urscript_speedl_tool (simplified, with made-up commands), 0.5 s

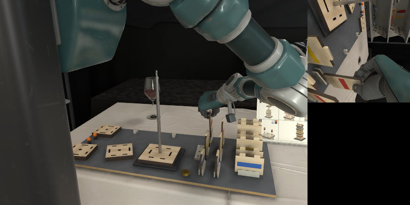R 210 348 951, 23 70 67, -95 0 33, 1, tips 14 39 124, 24 55 126, 6 56 125, -10 40 61, -21 40 55. Base. Camera 498, -1 29 96, 100 5 0

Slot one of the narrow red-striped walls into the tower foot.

speedl(in_tool([-0.008, -0.001, -0.009, 0.00, 0.00, 0.00]), a=5)
rq_move(255)
set_thumb([0.000, -0.002, 0.001])
set_index([0.000, 0.000, 0.000])
set_middle([-0.001, -0.002, 0.001])
set_ring([0.000, 0.002, -0.008])
set_little([-0.002, 0.001, -0.005])
set_base([0.000, 0.000, 0.000])
